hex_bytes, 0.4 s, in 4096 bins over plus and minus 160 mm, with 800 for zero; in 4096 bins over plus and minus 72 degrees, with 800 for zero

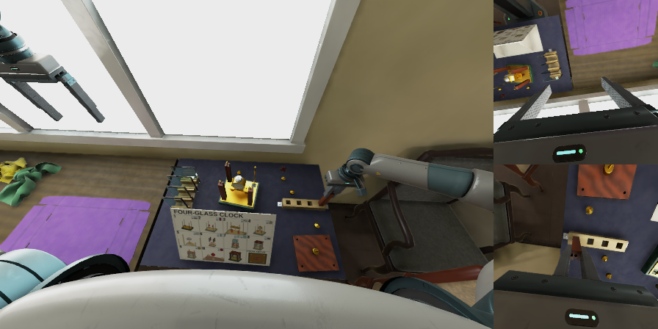R 386 709 337, 0 100 0, -100 0 6, 22. L -521 328 417, 0 100 0, -100 0 7, 128. Base. Camera 1636, 0 81 58, 100 0 0

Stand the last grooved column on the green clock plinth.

8008046E68028047F9FF4800800800800800800000800800800
